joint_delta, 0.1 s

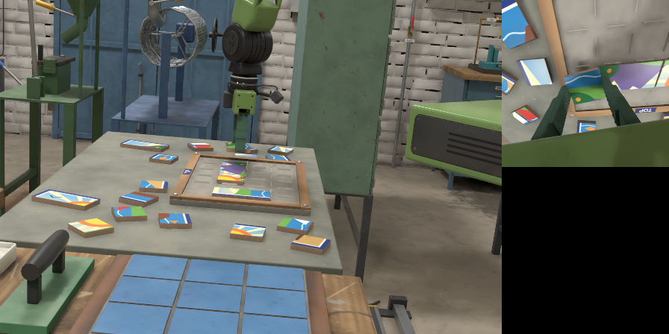R joints 0 56 108 1 15 121, 830 6 40, 1 1 -100, -85 53 -1, 54. Torso joints 816. Base. Camera -442 1034 391, 74 -63 -24, -63 -77 8

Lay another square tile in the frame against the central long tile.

R502491565492448570489 B500500500
